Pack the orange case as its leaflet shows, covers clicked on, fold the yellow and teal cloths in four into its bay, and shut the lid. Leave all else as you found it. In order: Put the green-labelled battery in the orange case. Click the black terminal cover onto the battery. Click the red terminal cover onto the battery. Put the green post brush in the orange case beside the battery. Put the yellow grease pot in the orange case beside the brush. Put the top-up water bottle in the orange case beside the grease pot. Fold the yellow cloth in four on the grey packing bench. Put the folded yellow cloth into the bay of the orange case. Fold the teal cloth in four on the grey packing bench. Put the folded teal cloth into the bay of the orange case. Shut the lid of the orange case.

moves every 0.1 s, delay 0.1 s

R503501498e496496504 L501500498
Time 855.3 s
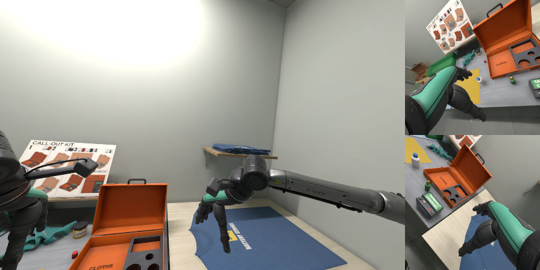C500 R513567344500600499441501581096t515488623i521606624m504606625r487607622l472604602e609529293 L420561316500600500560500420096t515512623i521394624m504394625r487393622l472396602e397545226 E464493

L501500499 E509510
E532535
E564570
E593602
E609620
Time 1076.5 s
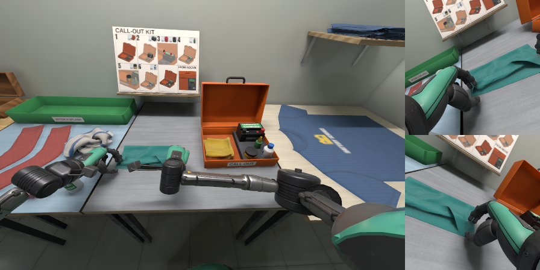C541 R475614334484595525508476597027t515526624i523568625m506568625r490540566l478539558e567584292 L421614330521595525508524403027t515474624i523432625m506432625r490460566l478461560e385572212 E484533

R511477493l500500501e506491506 L489478492495502497500t500499500
R513471503e507487509 L487471503499501495500
R513466515501501500500e506485511 L487466514501500495500
R512464522502501500500e504484511 L488464522502499495500
R510471520 L492471521503499495500
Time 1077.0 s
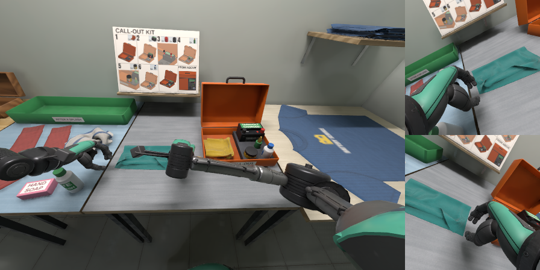C541 R481603333483597516506485599026t515526624i523568625m506567625r490540566l478539559e571580295 L415603329526595515505514401026t515474624i523433625m506432625r490460566l478461560e382565213 E484533

R505484510502500500500 L496484511
R502496502
hold
hold
hold
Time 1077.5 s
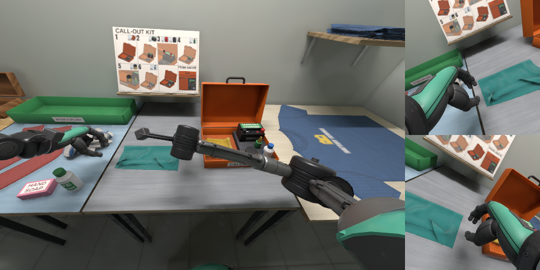C541 R483595338483597518507483598026t515526624i523568625m506567625r490540566l478539559e573577297 L413595334530594518507517402026t515474624i523433625m506432625r490460566l478461560e382566218 E484533

L500501499
R493506505497499500500t500505500i500496500m500495500 L499500499
R481515515492496500500 L498499498
R470522523488494500500t500505500m500495500 L498498498
R467524526486494500500t500504500i500496500m500495500 L497498499
R468524524487494500500t500504500m500495500 L498497499
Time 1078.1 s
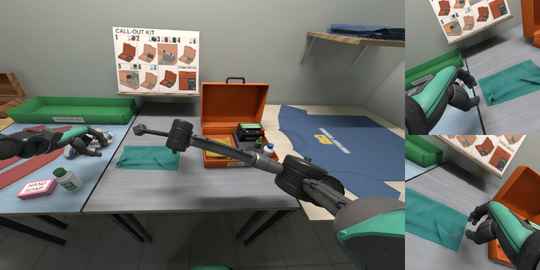C541 R477600343483598508502492600017t515531624i523564625m506562625r490540566l478539559e567577298 L413594334530594518507517402026t515474624i523433625m506432625r490460566l478461560e382565217 E484533

R472524519489495501500t500504500i500496500m500495500 L498497498
R479524511493497501500t500504500i500496500 L498497498
R486522502t500503500i500496500 L498497498
R490519494t500501500i500501500m500499500 L498497499
R490514489t500506498i500498499m500497498r500500499l501500499e491503498 L498497498
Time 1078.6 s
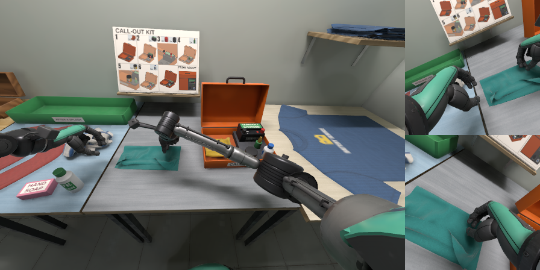C541 R464611351483598491495509600007t515536624i523559625m506557625r490540566l478539559e554577299 L412593334530594518507517402026t515474624i523433625m506432625r490460566l478461560e382565217 E484533

R487508485t500501500i501500500m500499500r500500499l501500500 L498497498
R485503483t500504499i500497500m500498499 L498497498
R484501481500499500500t501507498i499496499m500497499r500500497l500500498 L498497499
R484501480t500498501i500499501m500502501r500500501l500500501 L497497499
R484501481i500500501r500500501l500500501 L497497499
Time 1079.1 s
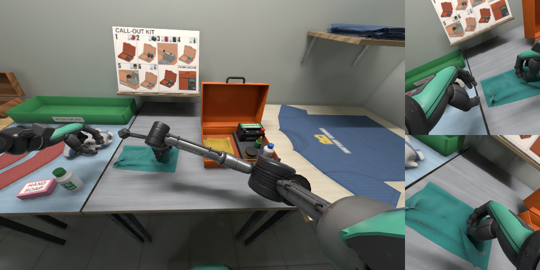C541 R457616344483598491495508600000t515541623i523556625m506554624r490540565l479539559e549579297 L410591334530594518507517402026t515474624i523433625m506432625r490460566l478461560e382564217 E484533

R484500481 L497497498
R484501481m500502501 L498498498
R483501481t500499500m500502501 L498498498
R483501481m500502501 L498497499
R484501481 L497497499
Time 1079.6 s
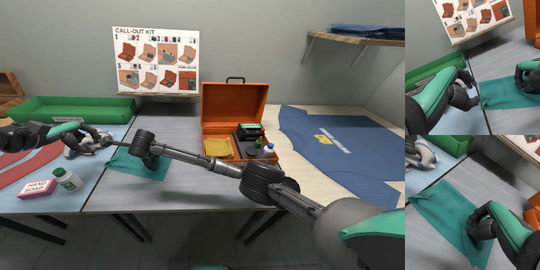C541 R449616335483598491495508600003t515537625i524556626m506556625r490540566l479539560e542580296 L409590334530594518507517402026t515474624i523433625m506432625r490460566l478461560e381564217 E484533

R485499482m500502501e485497498 L497497498
R489496483 L497498498
R497486486 L498497498
R506473489m500499500 L498497499
R517465495 L498497498
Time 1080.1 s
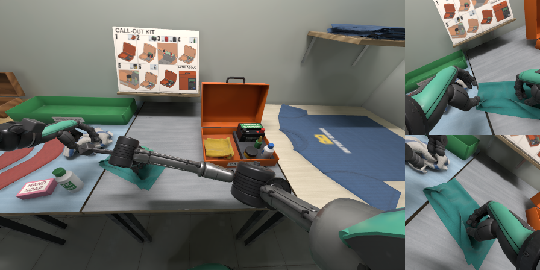C541 R443614327483598491495508599005t515537625i524556626m506558626r490540566l479539560e537580294 L408589334530594518507517402026t515474624i523433625m506432625r490460566l478461560e381563217 E484533

R525466500 L498497498
R532471506 L498497498
R537476512e527493510 L498497499
R540480515e531492509 L498498499
R542481516e532493507 L498498499
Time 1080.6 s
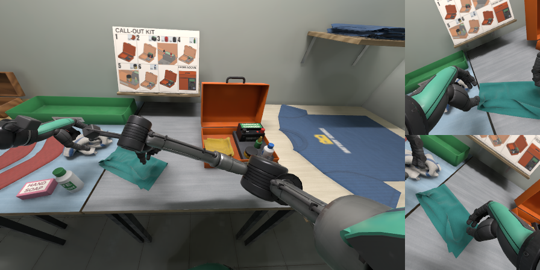C541 R453599327483598491495508600004t515537625i524556626m506556626r490540566l479539560e546577298 L407587334530594518507517402026t515474624i523433625m506432625r490460566l478461560e381562217 E484533

R533485512e524495504 L499498498
R517492506 L499499498
R504498501
hold
hold
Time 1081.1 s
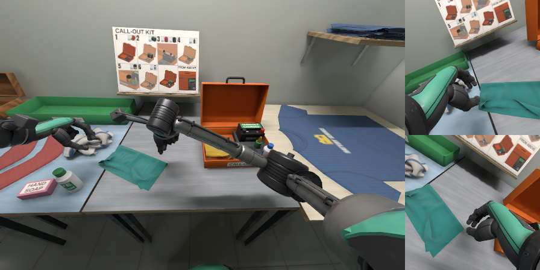C541 R468592333483598491494508599004t515537625i524556626m506556626r490540566l479539560e557576300 L406586334530594518507517402026t515474624i523433625m506432625r490460566l478461560e381562217 E484533

hold
hold
L501500498
L501500498
hold
L501500498
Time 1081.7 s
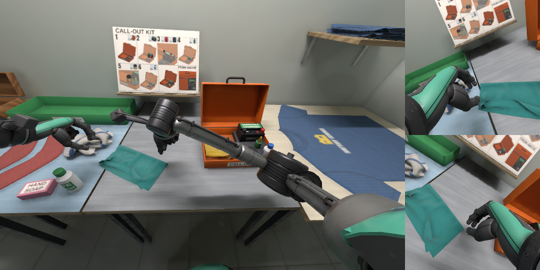C541 R468592334483598491495508599004t515537625i524556626m506556626r490540566l479539560e557576300 L406586334530594518507517402026t515474624i523433625m506432625r490460566l478461560e381562217 E484533

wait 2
R487507504502488500500t500498500i500502500m500502500
R473513509503476500500t500492500i500508500m500508500
R465517513504469500500t500487500i500513500m500513500
R464516513504468501500t500484500i500516500m500516500
R465516513504468501500
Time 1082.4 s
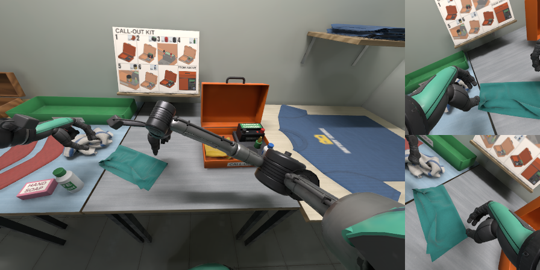C541 R459597337486598490469506595017t515531625i523563626m506563626r490540566l479539560e554575301 L406586334530594518507517402026t515474624i523433625m506432625r490460566l478461560e381562217 E484533

R465516512504468501500 L500500498
R465516512505469501500
R465517512505469501500
R466517512505468501500
R469517511504470502500
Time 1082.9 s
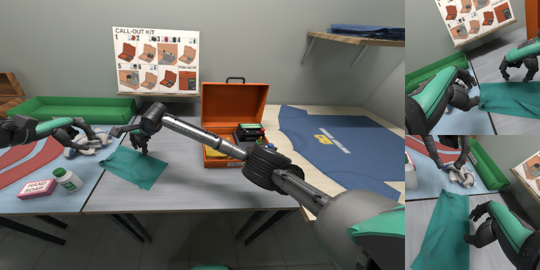C541 R441605343492599490424501565040t515519625i523574626m506575626r490540566l479539560e543571302 L406586334530594518507517402026t515474624i523433625m506432625r490460566l478461560e381562217 E484533

R478517507503480502500
R489518503502490501500
R497519499
R501518498
R501511498
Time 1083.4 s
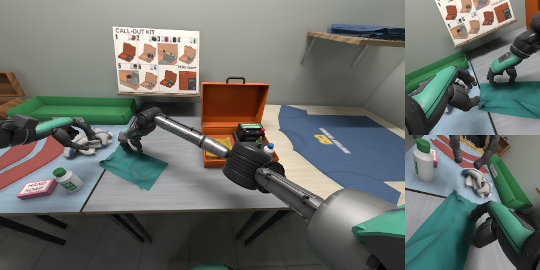C541 R432614347494599491408498539040t515519625i523574626m506575626r490540566l479539560e531568300 L406586334530594518507517402026t515474624i523433625m506432625r490460566l478461560e381562217 E484533

hold
Rt500501500
hold
hold
R504503499500498500500 L509504499503510504500t500502500i500498500m500499500
R507503501500495500500 L517507500507520509500
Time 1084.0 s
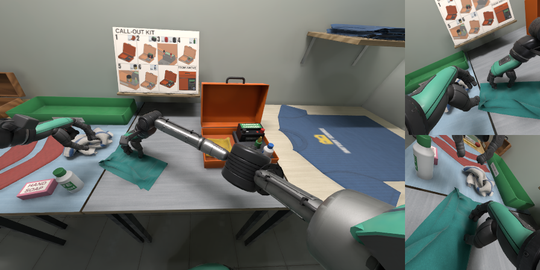C541 R431616347494599492408498539041t515518625i524574626m506574625r490540566l479539560e531569299 L406586334530594518507517402026t515474624i523433625m506432625r490460566l478461560e381562217 E484533

R510503502500494500500 L522509500509525512500
R511503502500494500500 L522508501509525512500m500499500
R510503501500494500500m500499500 L523509500508526511500
R510503501500494500500 L522508500508526511500
R510502502500494500500t498498500 L522509500509526511500
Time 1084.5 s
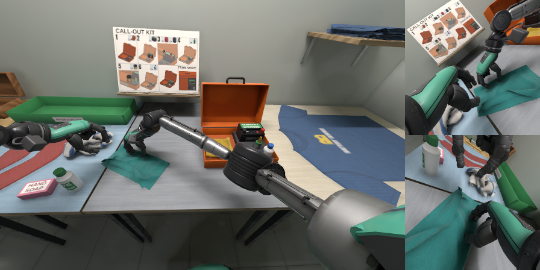C541 R434616348494599491405497531038t516521624i523574626m506575625r490540566l479539560e532569300 L414590335521596520470526408030t515475624i523431625m506431625r490460566l478461560e383566221 E484533

R511502502500494500500t498497500 L522509500509526512500
R511502502499494500500m500499499 L522509500509525512500
R511502501499494500500t498497500 L522508500509525511500
R510502501500494500500t498496500 L522508500509526511500
R510502501500494500500t497496500m500501500 L522509500509526511500
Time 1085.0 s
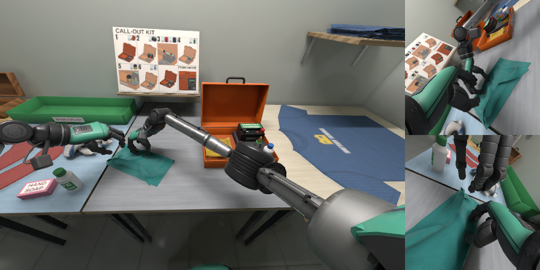C541 R438616350495599490402497520038t516521624i524574626m506574625r490540566l479539560e533568300 L426594336512595528425527440030t515475624i523431625m506431625r490460566l478461560e386570227 E484533

R510502501500494499500m500501501 L521509500509525512500
R510502501500494500500 L521509500509525512500
R510502501500494500500t498496501 L521510500508526512500
R511502501500494500500 L520510500508525511500
R511502501500494500500 L516516499506518508500
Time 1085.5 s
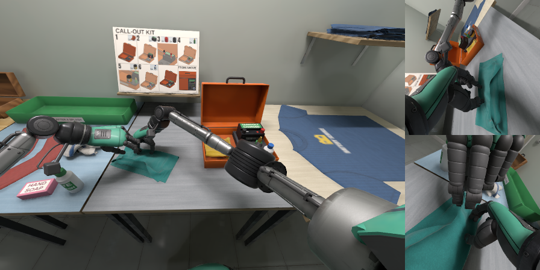C541 R442616351496599490400497509039t514520624i524574626m506574625r490540566l479539560e533567301 L437599337507592538403515483030t515475624i523431625m506431625r490460566l478461560e391573236 E484533

R510502501500494500500 L510521499504510505500
R507502500 L504517499502504502500e505503507
hold
R504502498t499496501 L499501499500500500500
L500500499
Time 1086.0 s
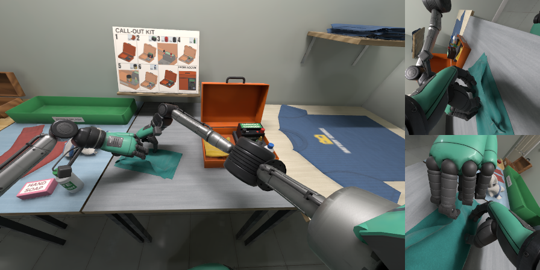C541 R444616352497599490400497502039t514520624i524574626m506574625r490540566l479539560e533566301 L441605337507590542400507502030t515475624i523431625m506431625r490460566l478461560e394574239 E484533

hold
Rt500496500
L498505502500502500500
L493514507500505500500
L491520509500506500500
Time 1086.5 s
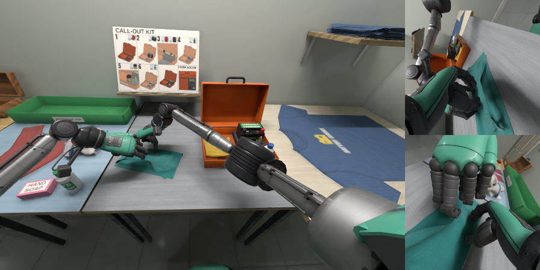C541 R445616352497599490400497502040t514519625i524574626m506574625r490540566l479539560e533566301 L441606338508590542400507504030t515475624i523431625m506431625r490460566l478461560e394574239 E484533

L491521508500506500500
L495517504500504500500
L497514501
L499510496
Rt500497500 L499505490
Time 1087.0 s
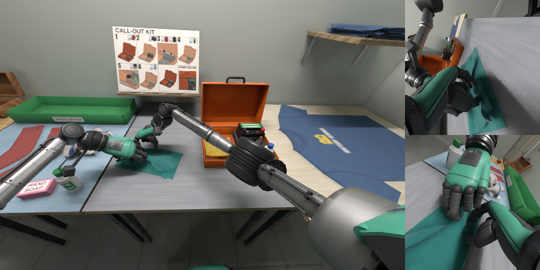C541 R445616352497599490400497502040t515519624i523574626m506574625r490540566l479539560e533566301 L437615340511591541401507511030t515475624i523431625m506431625r490460566l478461560e397576243 E484533

L498501486
L497501485
L497501485
L498501485
L497501485
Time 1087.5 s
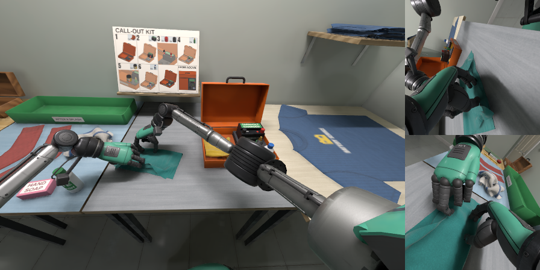C541 R445616352497599490400497502040t515519624i524574626m506574625r490540566l479539560e533566301 L436616334511590541401507511030t515475624i523431625m506431625r490460566l478461560e395576237 E484533

L497501485i501500500
Rt500497500 L498500485i501500501
Rm500501499 L498498485
L498493487
Rm500501500 L498487491
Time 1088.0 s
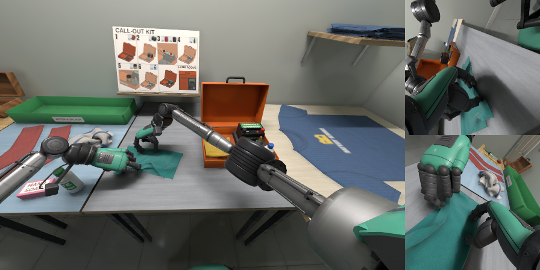C541 R445616352497599490400497502040t515519624i524574626m506574625r490540566l479539560e533566301 L435615327511590541401507511030t515475624i524431626m506431625r490460566l478461560e391576231 E484533

L500480498i500500499
Rt500499501i500498500 L501474506
Rt500504500i500496499m500498500r500500499l500500499 L502477508
Rt501508499i500495499m500497499r500500497l500500497 L502487505
Rt500506499l501500497 L501497501
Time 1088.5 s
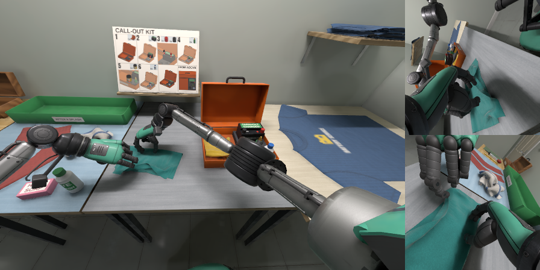C541 R445616352497599490400497502038t515520624i523572625m506574625r490540566l479539559e533566301 L435605328511591541401507511030t515475624i524431625m506431625r490460566l478461560e390573231 E484533

Rt500503500m500499500r500500497
Rr500500497l500501498
Rt500499501r500501498
hold
Rr500501501l500500501 L500501499
Rm500499500r500500502
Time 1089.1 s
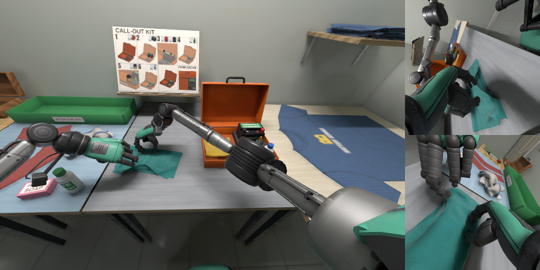C541 R445616352497599490400497502032t515524624i523569625m506573625r490541562l478540556e533566301 L435605328511591541401507511030t515475624i524431625m506431625r490460566l478461560e390573232 E484533

Rl501499502
hold
Rr500500501
Ri500500501l500500501
Rr500500501 L502501501
L511502508500501500500
Ri500499500 L522502516500502500500e514502527
L528503520500502500500
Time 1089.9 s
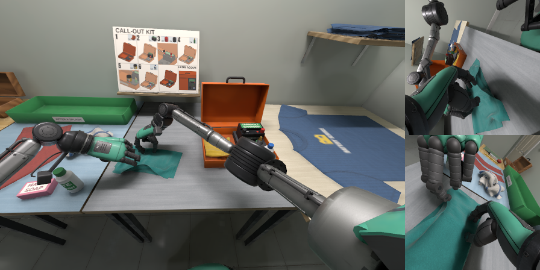C541 R445616352497599490400497502032t515523624i523569626m506572625r490541564l479539558e533566302 L438605331512591541401507512030t515475624i524431625m506431625r490460566l478461560e391574234 E484533

L527504520500502500500
Rr500500501 L520511516
R502502497 L512518511
L505521506501500500500
L501519502
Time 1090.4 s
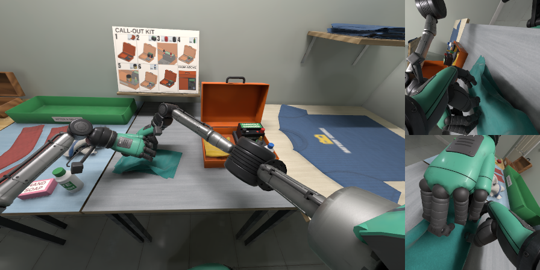C541 R445616352497599490400497502032t515523624i523569626m506572625r490541565l479539558e533566301 L448611339512591540401507514030t515475624i524431625m506431625r490460566l478461560e398575244 E484533

L499514496
L499509491
L497504486
L497502484
L497501483
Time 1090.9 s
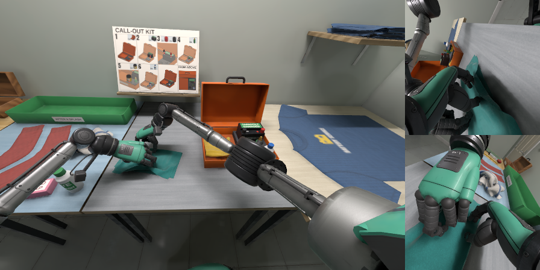C541 R445616352497599490400497502032t515523624i523569626m506572625r490541565l479539558e533566301 L447616336512590541401507514030t515475624i524431625m506431625r490460566l478461560e398578242 E484533

L497501482
L496500482
L497500483
L497501483
L497501483
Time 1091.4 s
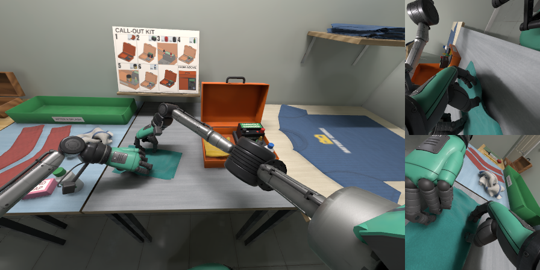C541 R445616352497599490400497502032t515523624i523569626m506572625r490541565l479539558e533566301 L446616328512590541401507514030t515475624i524431625m506431625r490460566l478461560e394578234 E484533

L497497484
L498492487
L500486495
L502482504
L503479515
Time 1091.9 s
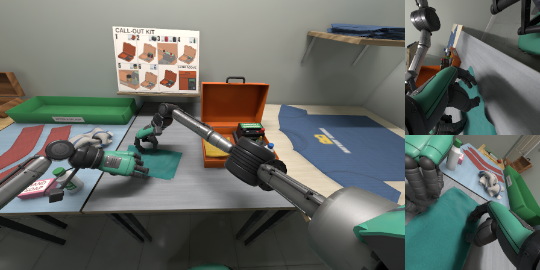C541 R445616352497599490400497502032t515523624i523569626m506572625r490541565l479539558e533566301 L445612323513590541401507514030t515475624i524431625m506431625r490460566l478461560e391576228 E484533

L504479519
L503486514
hold
hold
hold
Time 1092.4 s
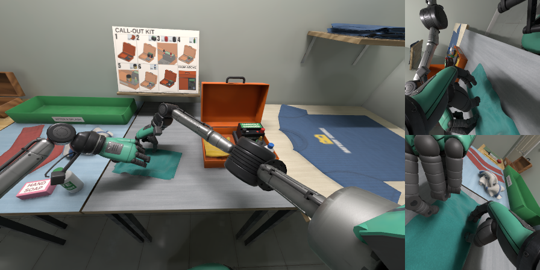C541 R445616352497599490400497502031t515524624i523569626m506572625r490541565l479539558e533566301 L446605329513591541401507514030t515475624i524431625m506431625r490460566l478461560e393575236 E484533

R503494497 L502505501t500505500i500495500m500495500
R506487497500502500500e502493504 L503509504
R512483497500508500500e517499505 L504511505500501500500
R517484495500512500500t500496500i500506500m500503501r500500501l500500501e527505505 L504509505
R514491494500510500500e519506502 L503506502
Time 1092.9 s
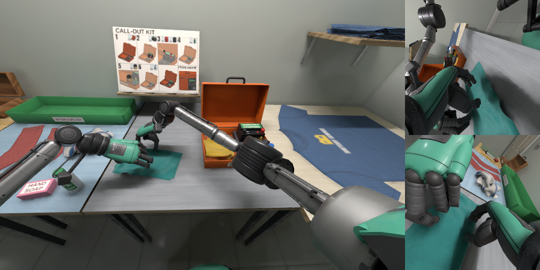C541 R448612352497599490400498509032t515523624i523569626m506572625r490541565l479539558e538566303 L447608330513590541401507515039t515480624i524426625m506426625r490460566l478461560e394576237 E484533

Rl500500501
L499500499
hold
R501500498
R502505499 L501506499
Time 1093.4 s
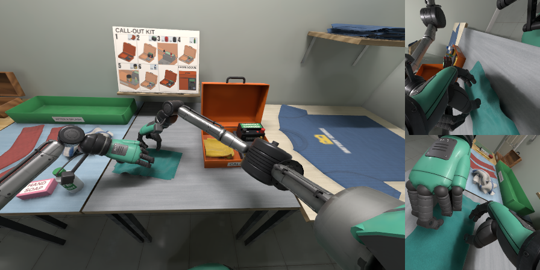C541 R450610351496599490401498515040t515519624i524575626m506574626r490541566l479539559e544568303 L447609331513590541401507515040t515480624i524426625m506426625r490460566l478461560e395576238 E484533

R503514500 L501516500
R502519499 L501521500e506504506
R501517498 L500519500
R501511498 L500511499
L501505498
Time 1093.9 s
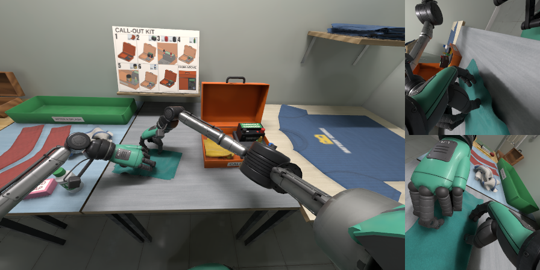C541 R450616351496599490401497515040t515519624i524575626m506574625r490541566l479539559e544570302 L447616332513590541401507515039t514480624i524426625m506426625r490460566l478461560e396577237 E484533

hold
Lt501501501i500499501
hold
Rt500504500i500497500m500497500 Lt501498501i500501501m500503500
Rt500506500i500494500m500495500 L500505499t501495500i500505500m500505500
R501504499 Lt501494500i500506500
Rt500505500i500494500m500495500 L500506500t501493500i500506500m500505500
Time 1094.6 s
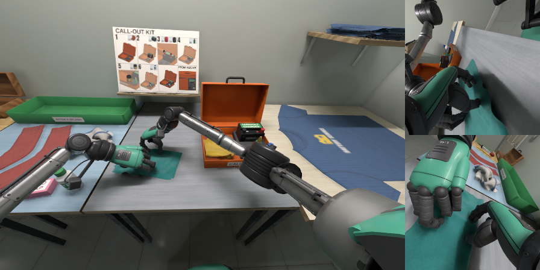C541 R450616352496599491401497515037t515520624i524572626m506572625r490541566l479539559e543570302 L447616332513590541401507515037t514480625i523427626m506428625r490460566l478461560e396578238 E484533

Rt499505500i500494500m500495500 Lt501494500i501506500m500505500
Ri500494500m500495500 Lt501495500i501501500m500505500
Rt499505500i500494500m500495500 Lt501494500m500505500
Rt500506500i500494500m500495500 Lm500505500
Ri500494500m500495500 Lt500495500m500505500
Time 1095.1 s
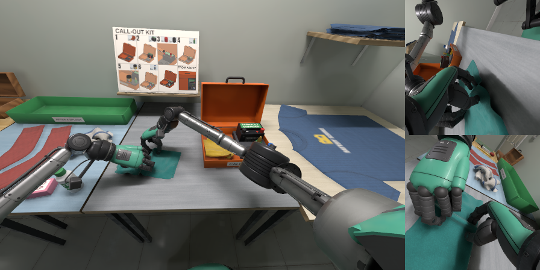C541 R450616352496599491401498515023t515525625i524562626m506564625r490541566l479539559e543570303 L447616332514590541401508515022t515470625i523430626m506436625r490460566l478461560e396578238 E484533

Rt500506499i500494499m500495500 Lt500494500m500505500
Rt499506499i500494499m500495500 Lt500494500m500505500
Rt499506500i500494500m500495500 Lt500494500m500505500
Rm500496500 Lt500494500m500505500
Rt499505500i500495500m500496500 Lt500494500m500505500
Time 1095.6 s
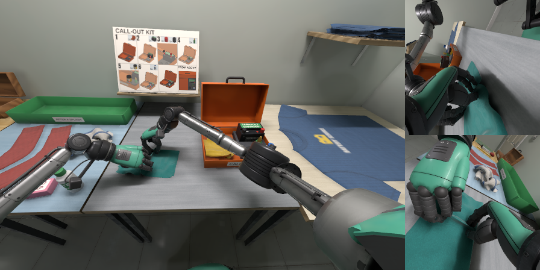C541 R450616352496599491401497515009t515531625i524553626m506557625r490541566l479539559e543570302 L447616332514590541401508515011t515462625i523430626m506444625r490460566l478461560e396578238 E484533

Rt500507499i500494498m500495500 Lt500493500m500505500
Rt500508499m500495500 Lt500493499m500506499
Rt500503499m500495500 Lm500507499
Ri499497499m500495500 Lt501492497i500505499m500506497
R501505498t500505498i499500500m500499499 Lt502484495i500508499m499509496r500500498l501500498
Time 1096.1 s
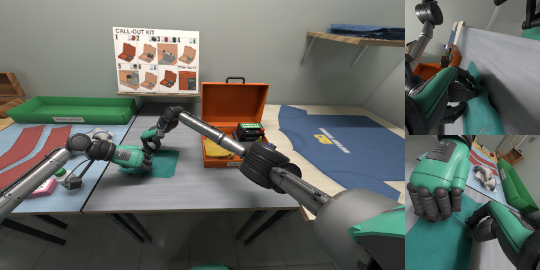C541 R450616352496599491401497515003t516533625i525550625m507551626r490541566l479539559e543570303 L447616332514590541401508515007t514460626i523430626m507447627r490460566l478461560e396578238 E484533

Rt500512497i498498499m499497498r500500499l500500499 Lt502477492i499511498m498512494r500500497
Rt501519495i497495498m499495497r500500497l500500497 Lt502476492i499510498m498513494l501500497
Rt501522493i497492497m499492496l501500497 Lr500500497
Rr500500497 Lm500514493r500500497l501500497
Rr500500497l501501498
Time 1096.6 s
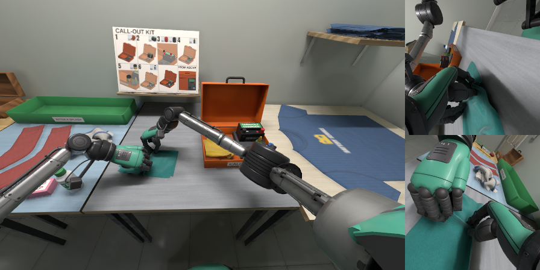C541 R450616352496599491401497515000t515536625i523551626m507551625r491541563l479539557e543571302 L447616332513590541401508515000t514456625i522438624m505446627r490460562l479461557e396578238 E484533

Ri498491496l501501498 Lr500500497l500500498
Rt502520493r499500497l500500498 Ll500500498
R501503499r499500497l500500498 L499504498i500505499r500499497l500500498
R501495499l500500498 L499496498l500499498
R501485499r500501497l500501498 L500485498r500499498
R501472499l500501498 L500471499t502478492m498515493r500499498l500499499
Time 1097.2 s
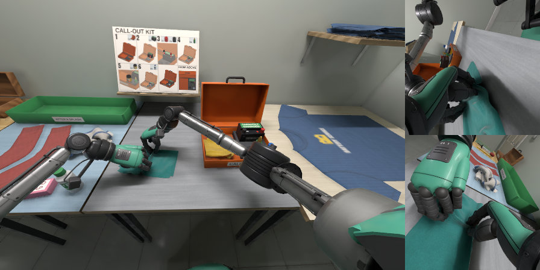C541 R450615351496599490401498515000t515536625i524551625m507551625r490540559l479540553e544570302 L447615331513590541401507515000t515456625i523439624m507445628r490459558l479460552e396578237 E484533

R502464498 L500461498r500499499l500499499
R502458498r500501499l500501499 L502455499r500499499
R503456499 L505455500r500498499l500499499
R509460502500499500500r500501499 L513461503499499500500
R517468505499498500500r500501499 L521470506499497501500
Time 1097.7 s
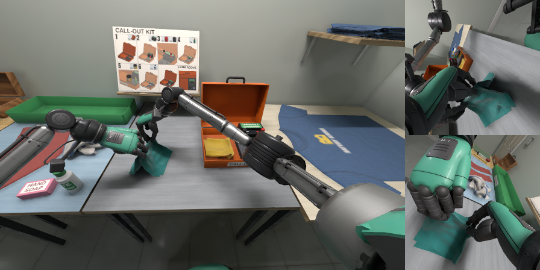C541 R451598351496599491401497515000t515536625i524551625m507551625r490542556l478542551e545565305 L448597332513590541401507515000t515454625i523438625m503447627r490458556l478459551e394572241 E484533

R526477509499496500500 L531480509499496502500
R533484511499495500500e510487505 L538485512499495502500
R538487513499494500500 L542489513499495501500
R540488513499494500500 L543489513499495501500
R539490513499494499500 L543490513499495501500
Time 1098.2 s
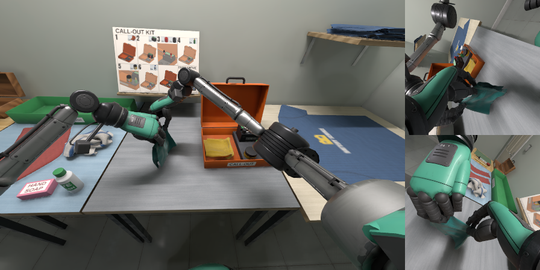C541 R464586357497599489400498508000t515536625i524551625m507551625r490543556l478542551e552559308 L463586337508592540400505508000t516453625i523438625m503448627r490457556l478458551e400569252 E484533

R539490514499495499500 L543489513499494502500e526490530
R539490514499495499500 L543489513500494502500e527488529
R540489513499494500500 L543489513500495501500
R540489513499494500500 L543490513499495501500
R538489512499495499500 L541491512499495501500
